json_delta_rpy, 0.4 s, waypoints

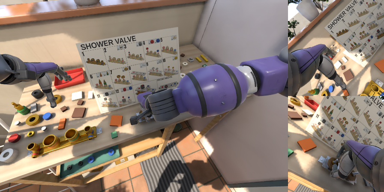R 438 -1 41, 0 -1 -100, 94 34 0, 18, tips 17 24 107, 17 70 108, 7 44 74, -10 40 66. L 445 285 178, 0 0 -100, -100 0 0, 96, tips 15 12 123, 21 -106 124, 4 -106 125, -13 -107 122. Base. Head 0 52. Camera 173 0 488, 62 0 -78, 0 -100 0

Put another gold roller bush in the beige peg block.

{"right": {"position": {"x": 0.0, "y": 0.0, "z": -12.0}, "rotation": {"roll": 0.1, "pitch": 0.0, "yaw": 0.1}, "thumb": {"thumb_x": 0.0, "thumb_y": 0.1, "thumb_z": 0.0}, "middle": {"middle_x": 0.0, "middle_y": 0.0, "middle_z": 0.1}, "ring": {"ring_x": 0.0, "ring_y": 0.0, "ring_z": -0.5}}, "left": {"position": {"x": 0.0, "y": 0.2, "z": 0.0}}, "base": {"forward": -0.1, "left": 0.1, "turn_left": 0.0}}
